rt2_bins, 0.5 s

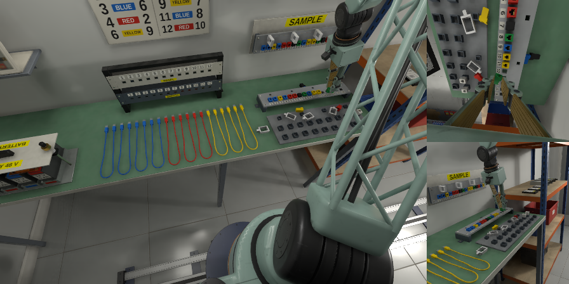R 647 -534 950, -4 -30 -95, 100 -7 -2, 22. Base. Camera 48 195 1579, 53 -12 -84, -22 -98 0

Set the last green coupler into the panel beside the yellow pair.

0 166 122 120 128 128 139 231 128 128 128
